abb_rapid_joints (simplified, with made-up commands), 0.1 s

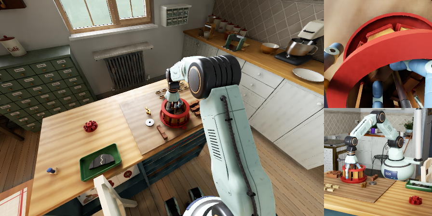R joints 6 37 80 1 55 162, 555 -62 63, -3 0 -100, -98 -20 3, 69, tips 0 -69 147, 25 15 134, -26 15 135. Torso joints 237. Base. Camera 50 184 664, 64 -22 -73, -33 -94 0
MoveAbsJ [6.1,37.2,79.8,0.9,55.0,161.6], v10, fine, tool0;
g_MoveTo 69.1;
Set_thumb [0.0,-69.2,146.7];
Set_index [24.9,14.5,134.4];
Set_middle [-25.9,14.5,135.1];
Set_torso [236.5];
Set_base [0.0,0.0,0.0];

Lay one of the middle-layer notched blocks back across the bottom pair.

g_MoveTo 70.5;
Set_thumb [0.0,-71.3,146.7];
Set_index [25.4,14.6,135.3];
Set_middle [-25.6,14.7,136.0];
Set_base [0.0,-0.1,0.0];
